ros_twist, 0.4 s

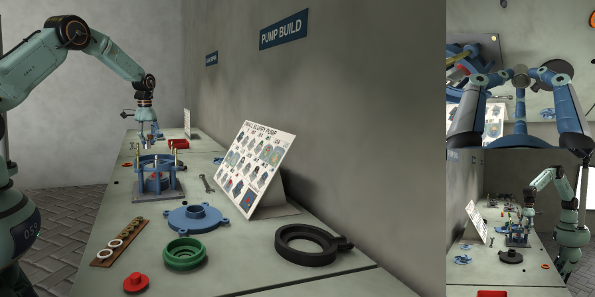R 377 449 1023, 0 1 -100, 42 91 1, 28, tips 0 -22 146, 20 11 147, -19 11 147. Base. Camera 496 -796 1258, 17 96 -22, 98 -17 1

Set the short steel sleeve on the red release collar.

twist: {linear: {x: 0.075, y: -0.213, z: 0.053}, angular: {x: 0.01, y: 0.00, z: 0.02}}
gripper: {position: 0.014}
thumb: {thumb_x: 0.000, thumb_y: 0.000, thumb_z: 0.000}
index: {index_x: 0.000, index_y: 0.000, index_z: 0.000}
middle: {middle_x: 0.000, middle_y: 0.000, middle_z: 0.000}
cmd_vel: {linear: {x: 0.000, y: 0.000}, angular: {z: 0.000}}
